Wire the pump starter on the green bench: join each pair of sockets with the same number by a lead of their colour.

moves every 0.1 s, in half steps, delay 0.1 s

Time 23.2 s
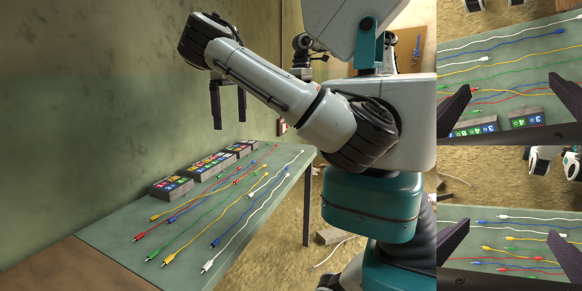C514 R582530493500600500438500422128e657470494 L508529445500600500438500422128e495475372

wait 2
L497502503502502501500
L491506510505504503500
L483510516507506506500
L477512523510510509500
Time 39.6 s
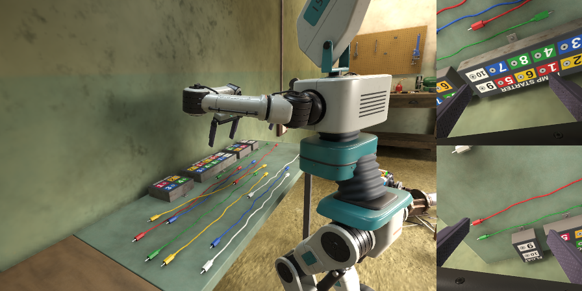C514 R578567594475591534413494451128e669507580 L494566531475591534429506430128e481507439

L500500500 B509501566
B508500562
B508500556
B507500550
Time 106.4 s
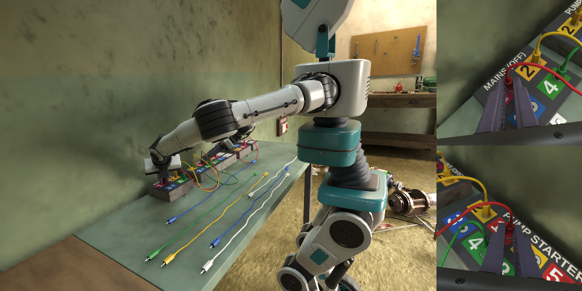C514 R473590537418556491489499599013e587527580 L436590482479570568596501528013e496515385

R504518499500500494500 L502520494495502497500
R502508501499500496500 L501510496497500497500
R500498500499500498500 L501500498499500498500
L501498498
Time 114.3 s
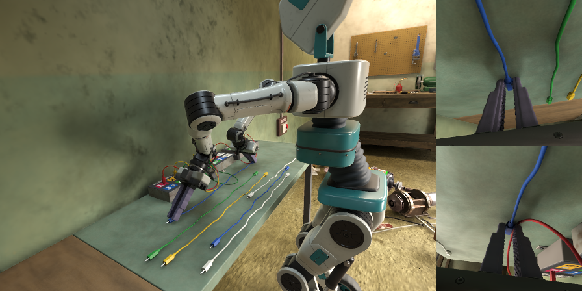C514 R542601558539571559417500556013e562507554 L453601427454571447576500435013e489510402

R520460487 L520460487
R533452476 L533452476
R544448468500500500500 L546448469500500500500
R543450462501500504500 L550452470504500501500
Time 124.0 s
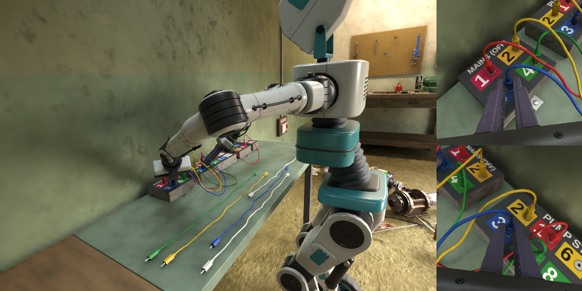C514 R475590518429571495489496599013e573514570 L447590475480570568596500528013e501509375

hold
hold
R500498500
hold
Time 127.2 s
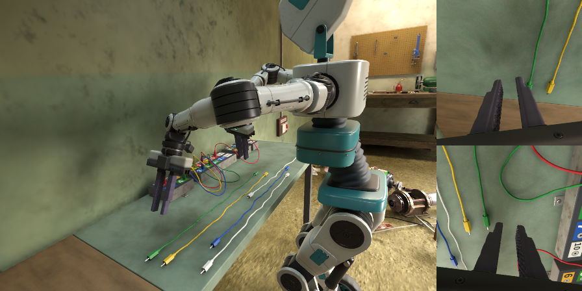C514 R526583517514594530428488569022e562490549 L449585405471589465590513458022e508505368

R538524498513488475500 L495516441467514506500
R538524498515488475500 L495516443467514506500
R536526497514486477500 L496516445469512506500
R530526498511488482500 L497516456474510505500
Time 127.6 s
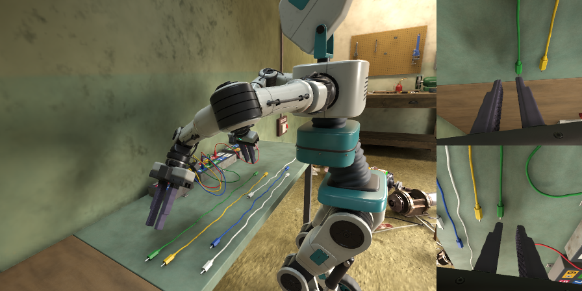C514 R535589516529585544419497559022e558497540 L448589391463576446584503446022e508506368

R521524499508492486500 L499518467481508503500
R512518501505496491500e495536495 L497516481489506501500
R506514500501498496500e499530504 L499512489496502501500e499504504
R502508501501500498500e500514500 L501506498498500501500e499506504
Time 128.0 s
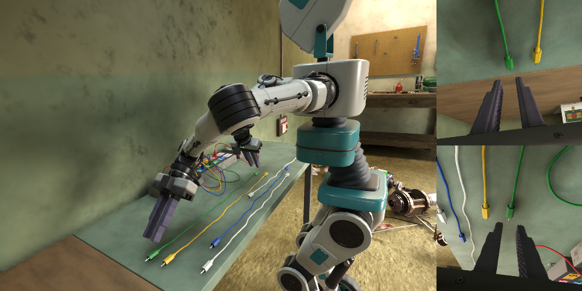C514 R538593516532582547417500556022e556503538 L448592387460571442582500443022e507507369

R500502500
L500500500
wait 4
R501500498
hold
hold
hold
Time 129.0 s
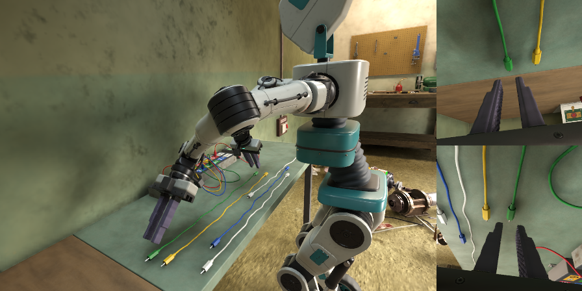C514 R538593516533582547418500557022e556504537 L448592387460571442582500443022e507508369

R500506500 L500508500
R500516500e498520506 L501516498
R500526500e502538507 L501526498e497504503
R499534502500502500500e503536505 L501534498
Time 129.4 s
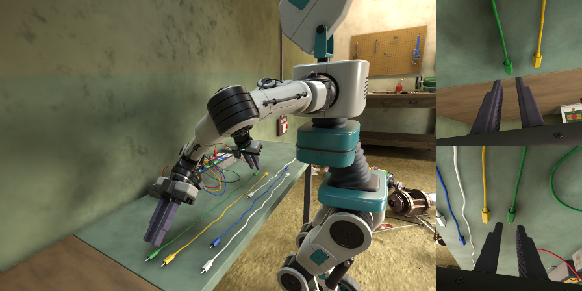C514 R538596516533582547418500557022e556508538 L448596387460571442582500443022e506508370

R500534500e501528496 L501534498
R498528499e502528499 L500528500e494508509
R500518500e503526503 L500520500
R500510500e503518505 L500512500
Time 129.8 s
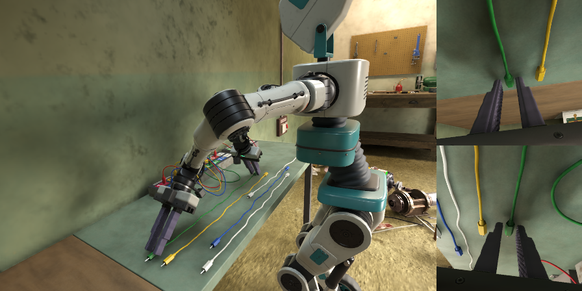C514 R538603516533582547418500557022e557515538 L448602386459571442582500443022e504510372

R500504500
hold
hold
R500502500500500500478 L500502500500500500478
hold
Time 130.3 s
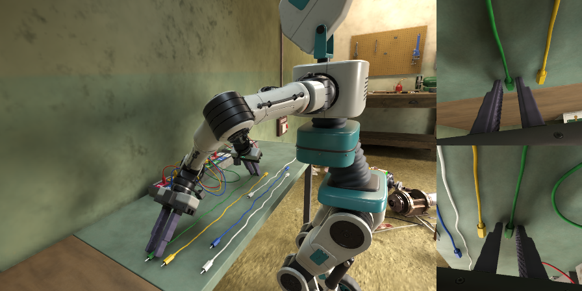C514 R538603516533582547418500557022e557515538 L448603386459571442582500443022e504511372

hold
hold
hold
hold
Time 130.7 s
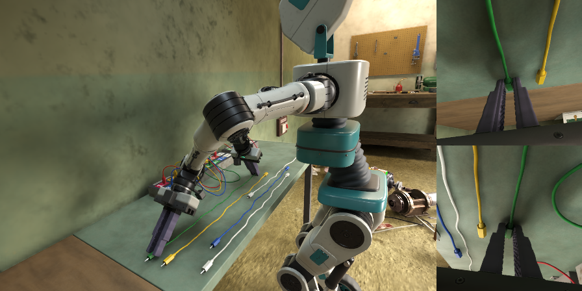C514 R538603516533582547418500557013e557516538 L448603386459570442582500443013e504511372

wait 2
R500494500 L500494500
R499484502 L499484502
R503474505501502504500 L506472510504500501500
R503468511502502509500 L513464522509500505500
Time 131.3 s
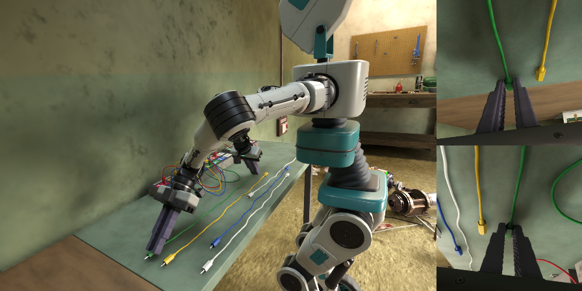C514 R538599517531582547418498558013e557513540 L449598388459572444582502443013e505510370

R505464520502500515500 L523462539514498508500
R507464527503502521500 L532464558520498510500
R510468534503504528500 L539468577525498513500
R511472542506504533500 L547474585531496515500
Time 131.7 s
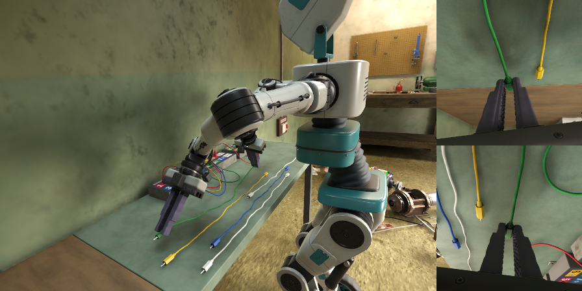C514 R540592522518586548421484559013e560504550 L455591400454576454582517445013e509509367

R513474545505504535500 L550476590533496515500
R511474544505504535500 L550476592531496515500
R511474544504506532500 L547476595531494515500
R509474544504506532500 L547476594532494513500e473496532
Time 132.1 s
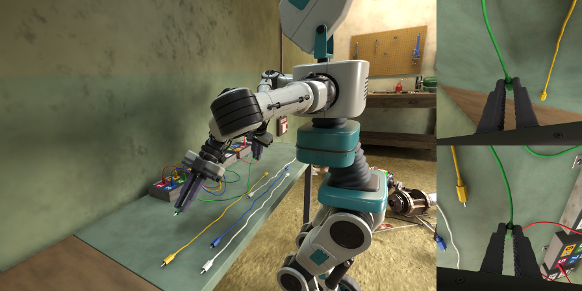C514 R542586532497586551430462560013e567495561 L466586421445579471580539455013e506509369

R509474544499506533500 L549476594531494506500e469492537
R508476546494506531500 L549478594531494500500e468492541
R508476546488506528500 L549478596531496492500
R507476543483506526500 L548478598530498487500
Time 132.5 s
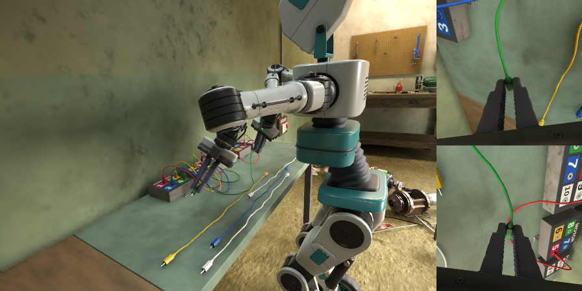C514 R544581542478585547444449565013e579489574 L477580442446583488581549469013e499507378

R505478543479506525500 L548480598531498486500
R503478544477504525500 L548480600533496484500
R501476544475502522500 L545478601533494486500e474492549
R500476546475502522500 L543478601531490492500e474494559
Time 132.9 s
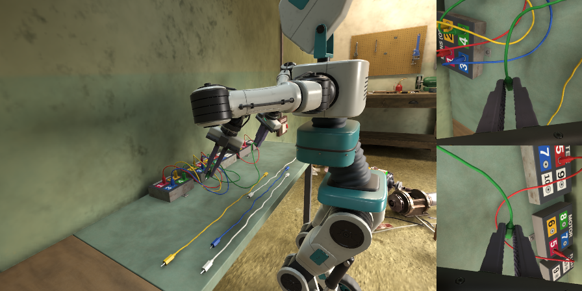C514 R544574553461587530457454577013e604487590 L489575467455589510588546486013e494506389

R497478549477504525500 L539478600532488496500e475500570
R495478550479508525500 L535478601532486498500e477502577
R492476554481512526500 L533476602530484498500e480504590
R486476558483514526500 L530478603530484496500e485506587
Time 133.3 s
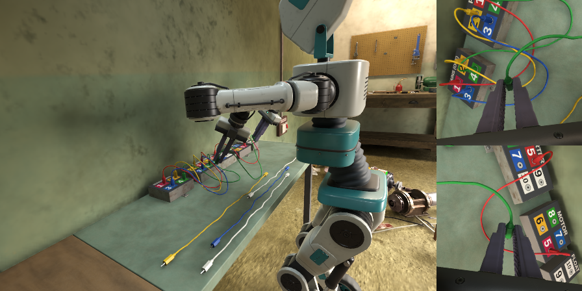C514 R543570563448583520469460586013e633493597 L495570487455586523589545505013e488506407

R481476563483514524500 L526478604531486492500
R477476564483514524500 L521478605530492487500
R468480564480510521500 L515482606529496483500
R460484566476506520500 L506484607532498480500
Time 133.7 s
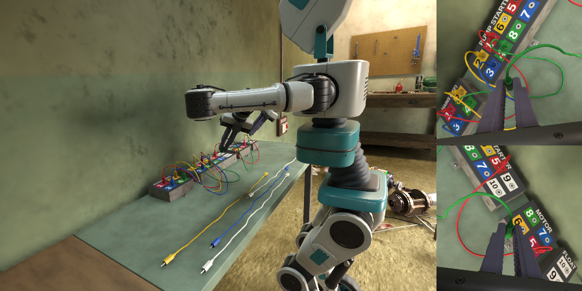C514 R538565577435575514484469594013e649499596 L500566511460583539592534521013e487509421

R450486569473504522500 L495488604532500480500
R443490567471502521500e494498500 L484492599530502479500e502524507
R435498563471500521500 L474498588530502479500e503524503
R434504559476500520500 L468506572530500481500
